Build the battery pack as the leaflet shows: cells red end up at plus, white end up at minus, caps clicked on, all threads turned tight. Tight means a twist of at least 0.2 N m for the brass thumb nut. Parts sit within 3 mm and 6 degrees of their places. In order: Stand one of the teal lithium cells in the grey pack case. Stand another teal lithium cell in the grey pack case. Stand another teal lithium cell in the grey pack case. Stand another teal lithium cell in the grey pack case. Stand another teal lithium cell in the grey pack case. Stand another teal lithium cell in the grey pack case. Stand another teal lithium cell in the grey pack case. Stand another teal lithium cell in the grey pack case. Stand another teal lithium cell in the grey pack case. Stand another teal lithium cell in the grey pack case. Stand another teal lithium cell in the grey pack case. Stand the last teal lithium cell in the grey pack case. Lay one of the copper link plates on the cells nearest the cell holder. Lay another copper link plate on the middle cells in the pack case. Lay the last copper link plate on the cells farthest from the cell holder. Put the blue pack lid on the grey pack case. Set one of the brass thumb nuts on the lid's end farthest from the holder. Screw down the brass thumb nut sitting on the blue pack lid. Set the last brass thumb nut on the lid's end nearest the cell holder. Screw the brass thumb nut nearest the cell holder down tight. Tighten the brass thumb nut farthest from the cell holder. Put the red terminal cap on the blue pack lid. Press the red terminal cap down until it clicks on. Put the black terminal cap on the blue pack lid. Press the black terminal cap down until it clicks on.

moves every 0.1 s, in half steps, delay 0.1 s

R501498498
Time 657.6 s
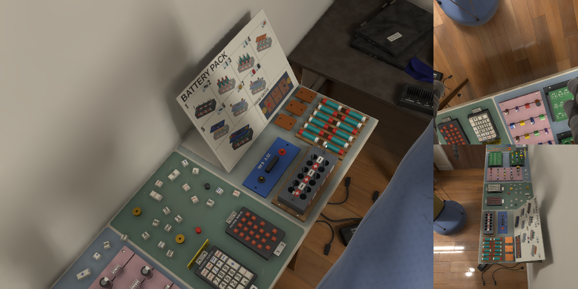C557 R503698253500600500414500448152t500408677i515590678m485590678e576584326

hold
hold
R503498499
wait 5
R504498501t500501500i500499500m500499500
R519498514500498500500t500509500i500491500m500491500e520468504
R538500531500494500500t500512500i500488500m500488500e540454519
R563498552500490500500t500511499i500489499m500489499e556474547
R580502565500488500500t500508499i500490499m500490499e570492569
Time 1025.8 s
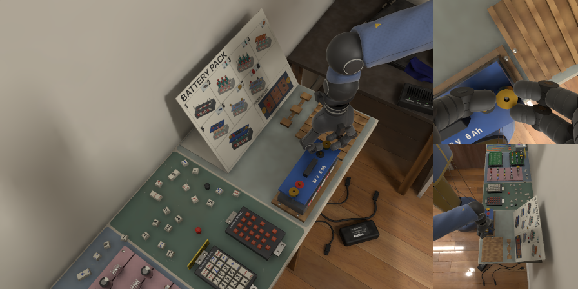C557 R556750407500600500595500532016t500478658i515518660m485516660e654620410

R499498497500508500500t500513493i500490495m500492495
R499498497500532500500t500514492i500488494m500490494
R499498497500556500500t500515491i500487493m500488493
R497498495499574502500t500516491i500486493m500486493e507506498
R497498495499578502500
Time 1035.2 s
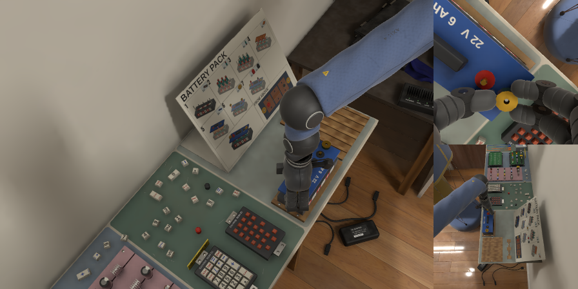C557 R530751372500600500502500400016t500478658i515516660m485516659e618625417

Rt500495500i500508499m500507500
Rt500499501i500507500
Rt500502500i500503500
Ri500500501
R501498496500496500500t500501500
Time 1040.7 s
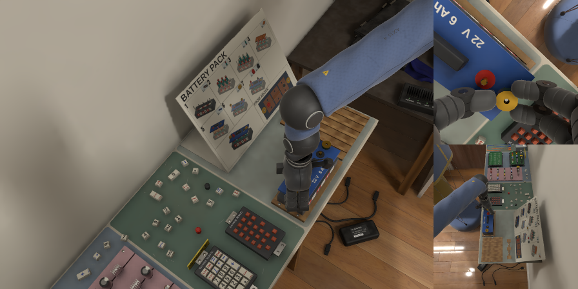C557 R529750372500600500502500400016t500478658i515516659m485516660e618625418

Rt500496500i500506500m500506500
Rt500498500i500506500
Rt500500501
hold
R501496496500498500500i500500501
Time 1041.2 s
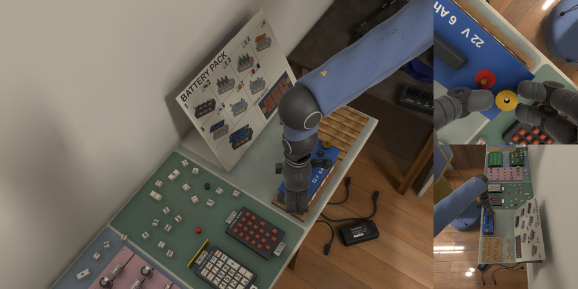C557 R529751372500600500501500400025t500475659i515523659m485522660e617625418

R499496497500484500500t500501500
R499498497500466500500
R499498497500442500500
R499498496502422501500e502492501
R499496496502416501500
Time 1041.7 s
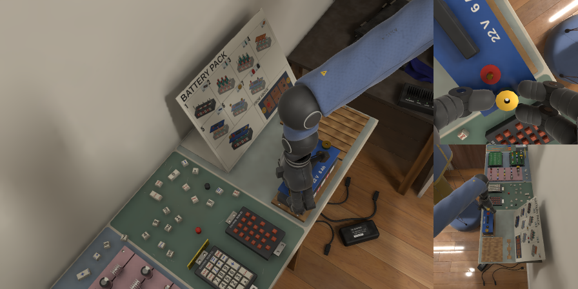C557 R529751372500600500543500410024t500476659i515523660m485522660e617624418

R497496495500416500500
R497498495500418500500e504496499
R499498496500424500500
R499496496500442500500
R499496497500462500500
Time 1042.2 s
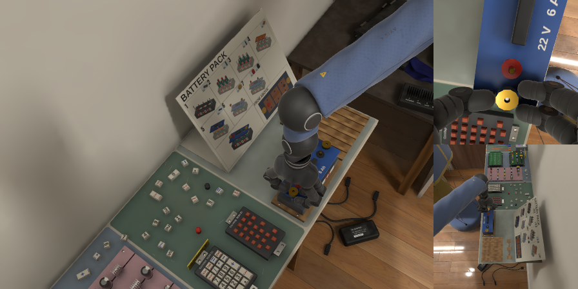C557 R529750372500600500591500460024t500476659i515523660m485522660e616623417

R501498498500482500500
hold
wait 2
Rt500505500i500495500m500495500
hold
Ri500495500m500495500
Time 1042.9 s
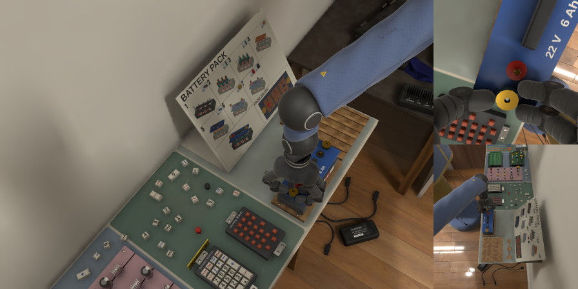C557 R529750372500600500594500467020t500478659i515521660m485520660e616623417

Rt500498500i500495500m500495500
Ri500500499m500495500
Ri500500499m500495500
Rm500495500
Rm500495500
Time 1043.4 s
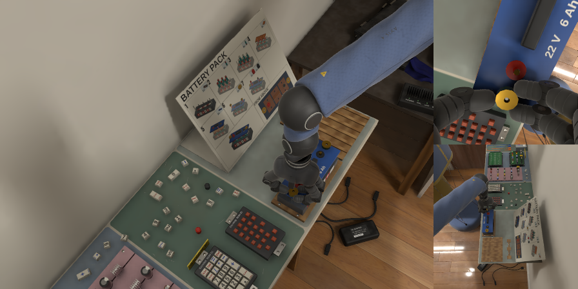C557 R529750372500600500594500467018t500477659i515519660m485514660e616623417

Rm500494499
Rm500494499
Rt500505498i500498499m500496498
Rt500512494i500492496m500491494
Rt500518490i500487493m500486491
Rt500519489i500486493m500484490
R499496497500514500500i500486493m500484491e504498499
R499496497500538500500t500518490i500485493
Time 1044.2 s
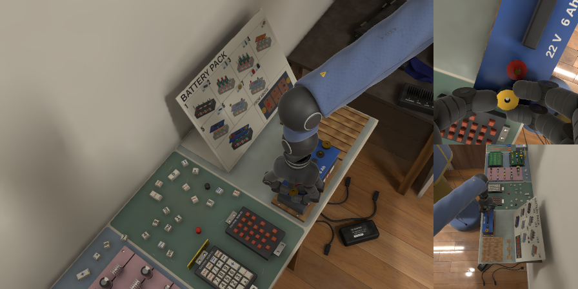C557 R529751372500600500594500466011t500480658i515517659m485511660e616622417

R501496498500560500500
R499496497500576500500t500516491i500488494m500486492e508508501
R497496497502576501500t500518490i500488494m500484491
R497496497502564501500m500483490
R497496497500546500500m500482490
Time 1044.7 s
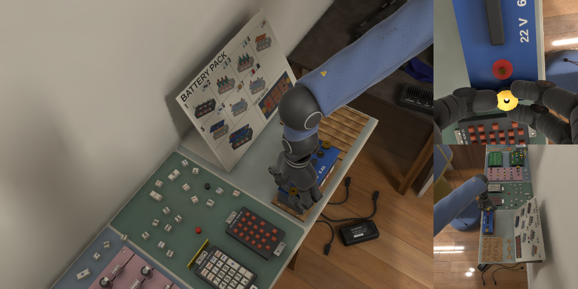C557 R529751372500600500559500419011t500481658i515514658m485513660e617624418

R497498497500530500500
R497498497500516500500
hold
hold
R497496497501522498500e502500501
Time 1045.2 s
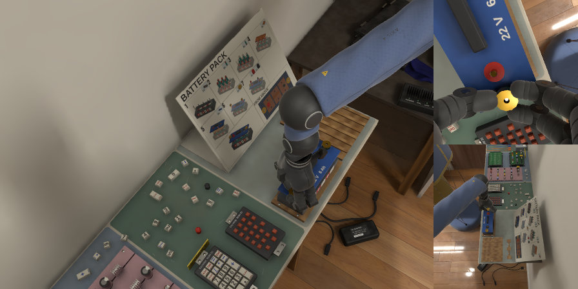C557 R529751372500600500543500410011t500481658i515514658m485513660e617625418

R499496497501542498500
R499496497500550500500e504500499
R499496497500550500500
R499498497502538501500
R499498497502524501500
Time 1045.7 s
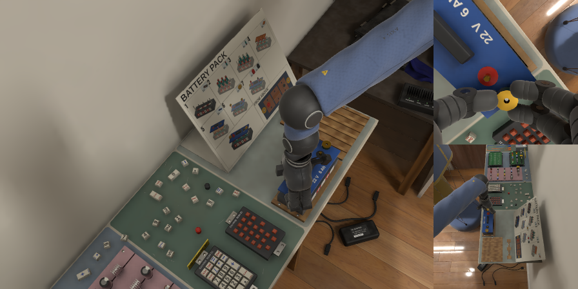C557 R529751372500600500509500400011t500480658i515514659m485513661e618625418

hold
R499498497501506498500t500518489i500490495
hold
hold
Rt500509495i500495497m500490495
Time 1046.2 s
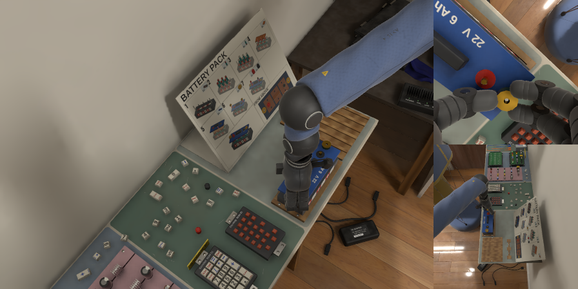C557 R529751372500600500503500400011t500480658i515514659m485514661e618625418

Rt500500501i500499500m500499500
Rt500499500i500501500m500501500
Rt500498500i500503500m500502500
Rt500497499i500504500m500502500
Rt500495499i500507500m500508499
Ri500508501m500508499
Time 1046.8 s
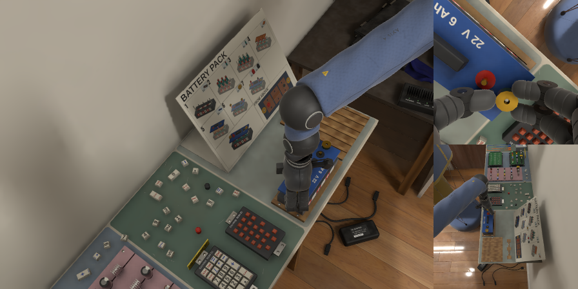C557 R529751372500600500501500400020t500476658i515518659m485518661e618626418

Rt500499500i500507501m500506499
Rt500502501i500503501m500501500
R501496496i500500501
R501496496500490500500t500502500i500499500
R499496497500476500500
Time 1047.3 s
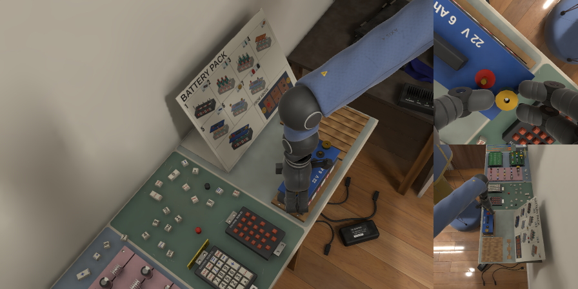C557 R529750372500600500504500400025t500476659i515523660m485523660e617625418

R499498497500454500500
R499498497500430500500e504496499
R499498496500418500500
R499496496500416500500e501494498
R499496496500416500500
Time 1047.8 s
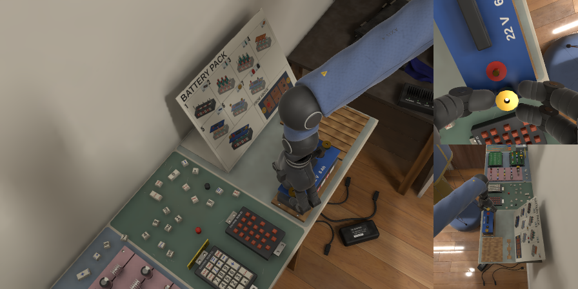C557 R529751372500600500563500422025t500476659i515523660m485523660e617624417

R497496495502420501500e502494501
R497498495502432501500
R499498497500452500500
R501498498500474500500
R501496498500490500500
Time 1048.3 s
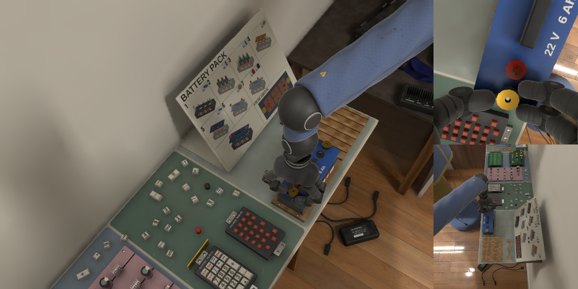C557 R529750372500600500594500466025t500476659i515523660m485523660e616623417

R501498496
Re504496499
hold
hold
hold
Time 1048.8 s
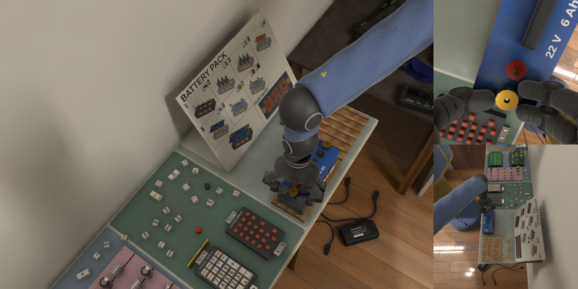C557 R529751372500600500594500467025t500476659i515523660m485523660e616622417

hold
Rt500503500i500496500m500495500
Rt500504500i500495500
Rt500504500i500495500m500495500
Rt500499500i500495500m500495500
Ri500499500m500495500
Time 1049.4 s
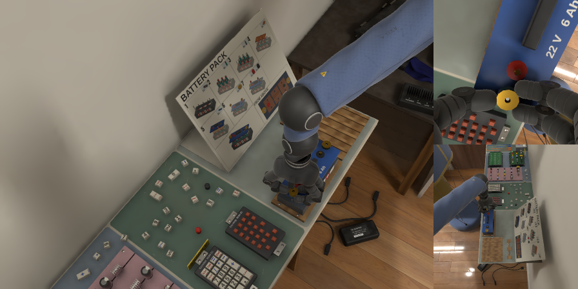C557 R529750372500600500594500467017t500479659i515519660m485518660e616622417

Rm500495500
Ri500501500m500498500
Rt500508496i500494497m500495497
Rt500513493i500489494m500491494
Rt500512494i500490495
R499496497500504500500t500512494i500489495m500491495
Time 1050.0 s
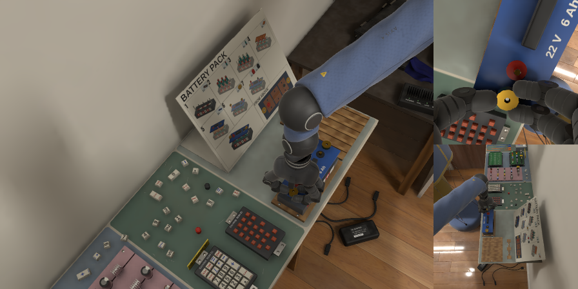C557 R529751372500600500594500467013t500480657i515517659m485513659e616622417

R499496497500524500500t500513493i500488495m500490495
R499496497500548500500t500515492i500487494m500489494
R499496497500568500500t500516491i500486493m500487493e508508501
R497496497500580500500t500514492i500488494m500488494
R497496495500572500500t500515491i500488494m500485492
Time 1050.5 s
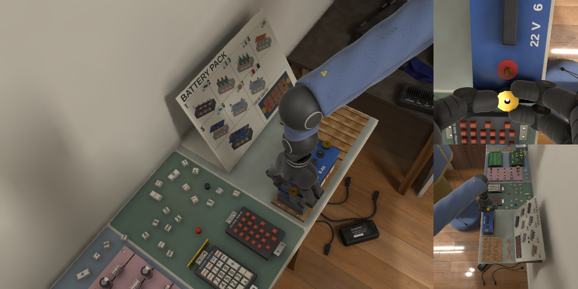C557 R529751372500600500574500432011t500481658i515514659m485515660e616623417

R497496495500558500500i500489494
R496496494503538499500m500483491
R494496494503524499500i500492495e497500501
Re497494501
hold
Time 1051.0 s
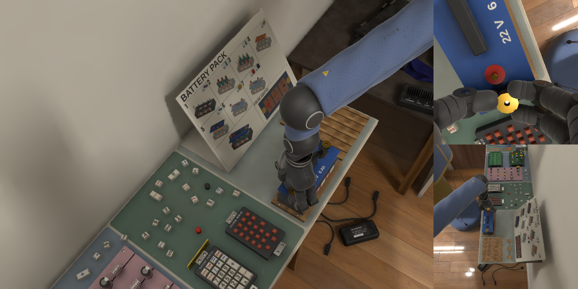C557 R530751373500600500543500410011t500481658i515511658m485517660e617625418

R492496493500502500500
hold
R494496494
hold
R494496494501512498500
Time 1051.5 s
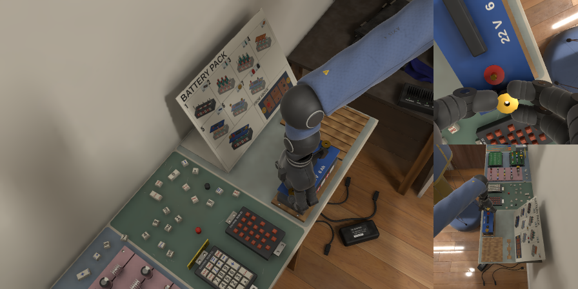C557 R530751373499600500542500409011t500481658i515511658m485517660e618624418

R494496494501530498500i500494497m500481490
R493496496503544499500
R493496496503550499500
R493496496500544500500t500516491i500498498
R493496496500528500500
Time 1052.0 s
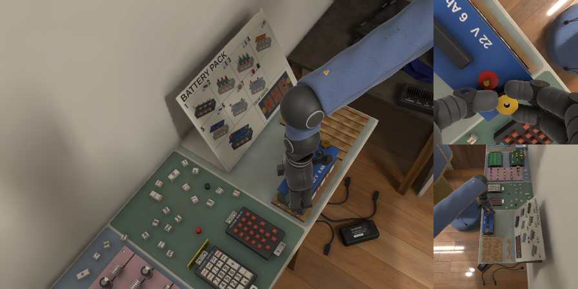C557 R530751373499600500509500400010t500481658i515509658m485517660e619626418

R496496494501516498500e494494500
Ri500494497
hold
hold
Rt500512493i500495498m500486493
Rt500504498i500498499m500495498
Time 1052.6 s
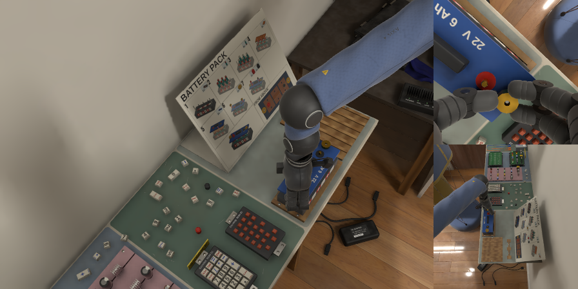C557 R530751373500600500502500400011t500481658i515512658m485516660e618625418

Rt500499500i500501500m500501500
Rt500498500i500502500m500502500
R495498496t500498500i500503500m500502500
R495498496500502500500
R497494497
R497472497
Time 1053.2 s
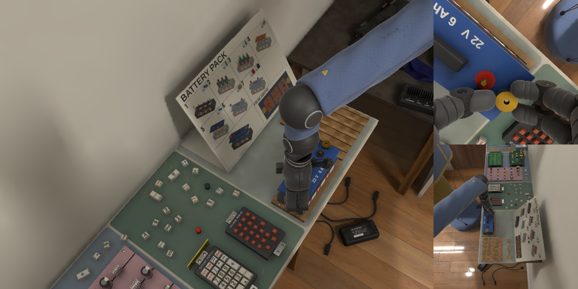C557 R529750372500600500501500400017t500477658i515515659m485519660e618625418

R491452495500502500500
R472452489500510500500t500501500
R452464485501518503500i500500498
R431490480501526504500t500502500i500503500
R415510477501532504500i500503501e426512502
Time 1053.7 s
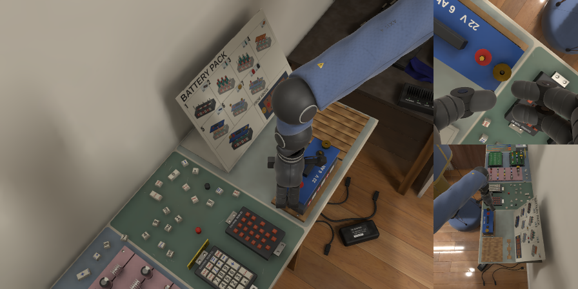C557 R522742371498600501491500400017t500478658i515515658m485519660e614621417

R407516475501538504500i500503502e413516497
R401514475502540507500i500502501e411518495
R402514473504540508500m500501500e409522490
R402516473504538508500e413524489
R404518473504538508500e413526485
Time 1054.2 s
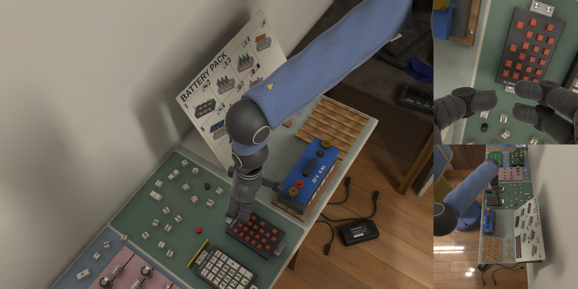C557 R495747364494600503456500410017t500479658i515519660m485519660e588624416

R401514475504540508500e410522480
R402518473504540508500e409526475
R405514474506536508500
R421520477504530506500e417516469
R439528480503524505500e431496472
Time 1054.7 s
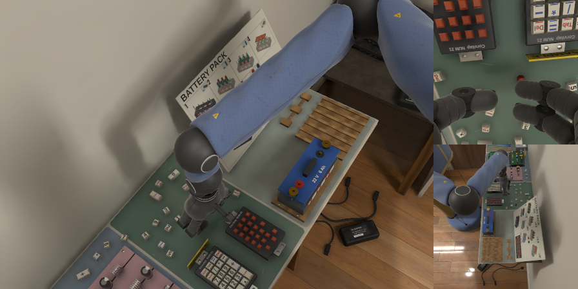C557 R467753357491599510425500434018t500479658i515519660m485519661e557631407

R463530490503514503500e456494480
R487530496503506503500e483512493
R501520498e498516499
Re503504503
hold
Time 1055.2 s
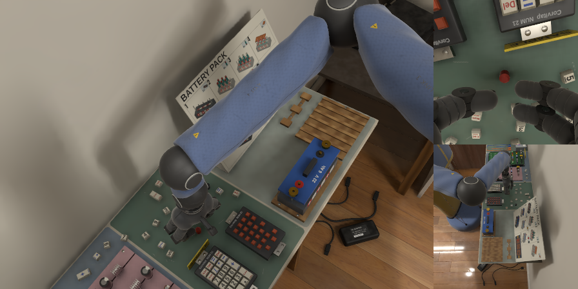C557 R462759356490599512420499439018t500479658i515519660m485520661e550631404

hold
hold
hold
R500512500
R500528500
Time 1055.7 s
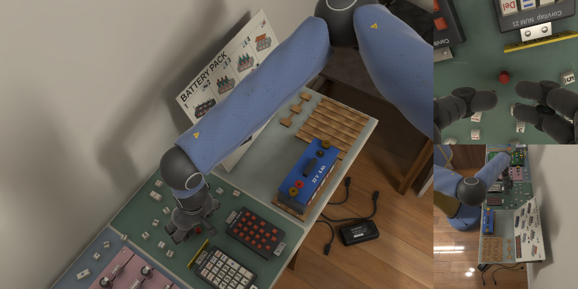C557 R462760357490599512421499439018t500479658i515519660m485520661e550632404

R497534501
R497534501
R500528500500500500500
R501520498
hold
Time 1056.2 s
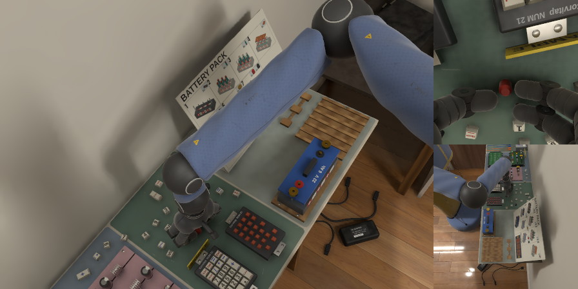C557 R462769357490599512421499439018t500479658i515519660m485520661e549638404

hold
R499498497
hold
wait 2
Rt500505500i500495500m500494499
hold
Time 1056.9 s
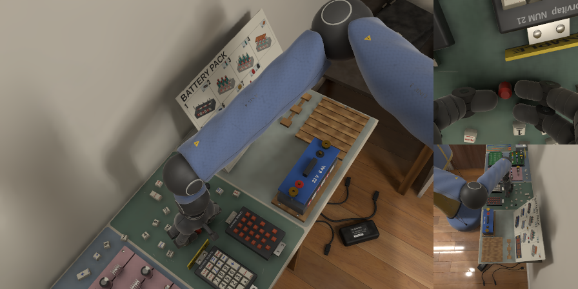C557 R462770357490599512421499439017t500479658i515519660m485519660e549639404

Ri500495500
Rt500499500i500499500m500499500
Rt500501499i500499499m500499499
Rt500503498i500498498m500498499
R501486496
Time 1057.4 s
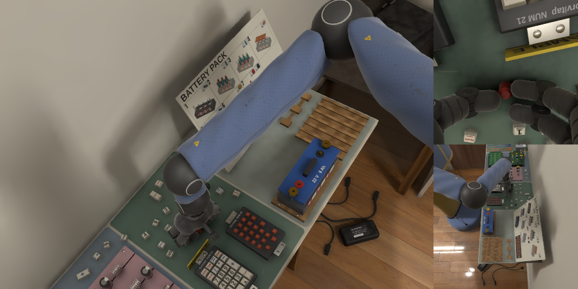C557 R462770357490599512421499439008t500484658i515515659m485513659e549639404

R501464496t500504499i500497499m500497499
R503448499i500496499e507464504
R509446499500504500500e509462505
R522452505500510500500t500504498i500495498
R541466509501518498500m500499500
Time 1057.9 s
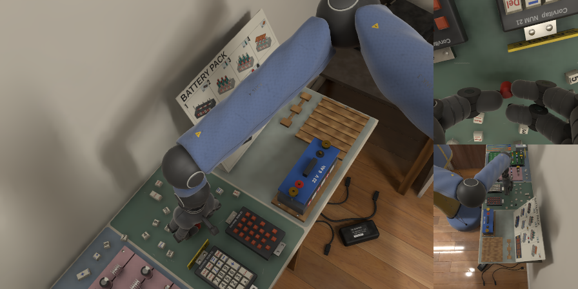C557 R464758358490599512419499442006t500485658i515515660m485511658e553630405

R562474518501528498500
R577472522498536499500e562480524
R588468526498540499500i500495498e563448520
R593466525501540498500t500503499e558440514
R589466522501540498500t500502499i500496499e568464518
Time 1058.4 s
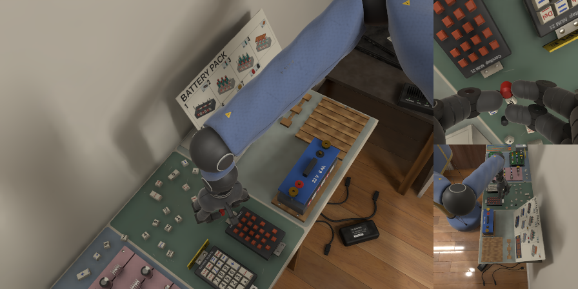C557 R486750365494599515404499472005t500485658i515515660m485510658e568620410

R589466524499542497500m500501501e574472517
R592468527499542497500e568444509
R593470525501542498500e571444508
R591466525501542498500t500501500i500497499e584468512
R591468525499542497500m500501501e591482510
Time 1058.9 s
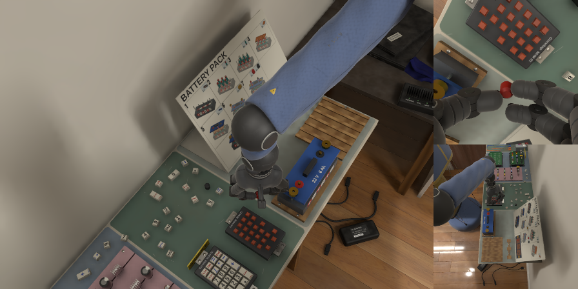C557 R509743372499599516400498507006t500485658i515515660m485511659e584610413

R590468527501540498500
R584470525501538498500t500501499i500498499
R575476522501534498500m500501500
R562490516499528497500e568502503
R543504512501520498500m500501500e544506501
